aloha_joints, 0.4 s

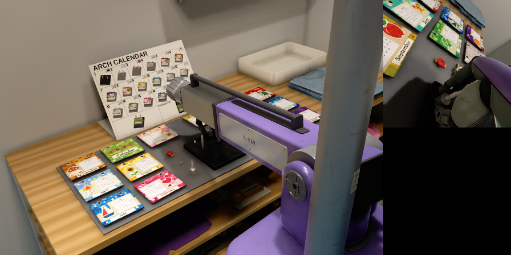R joints 11 82 193 -37 -85 97, 692 -241 47, 0 0 -100, -24 -97 0, 20, tips 15 30 122, 24 66 123, 6 65 123, -8 29 70, -18 31 61. Torso joints 687. Base. Camera -244 536 785, 69 -51 -51, -63 -78 -6
[0.195, 1.423, 0.193, -0.651, -1.484, 1.699, 0.22, 0.015, 0.030, 0.122, 0.024, 0.066, 0.123, 0.006, 0.065, 0.123, -0.008, 0.029, 0.070, -0.018, 0.031, 0.061, 0.687, 0.000, 0.000, 0.000]

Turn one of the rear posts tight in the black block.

[0.265, 1.407, 0.118, -0.523, -0.972, 0.944, 0.23, 0.015, 0.029, 0.122, 0.024, 0.065, 0.123, 0.007, 0.066, 0.123, -0.008, 0.031, 0.077, -0.018, 0.032, 0.070, 0.687, 0.000, 0.000, 0.000]
